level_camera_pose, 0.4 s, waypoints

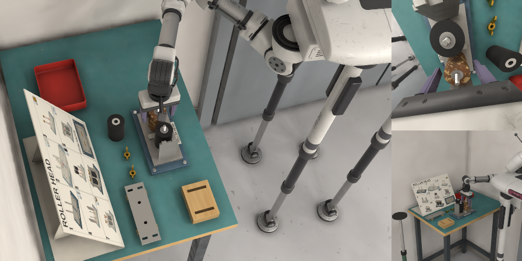R 39 1606 942, 0 100 0, -95 0 -32, 76. Camera 1701, 8 87 48, 100 -9 0
R510901485500600500405500468076

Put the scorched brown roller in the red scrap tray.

R510901485500600500405500468034
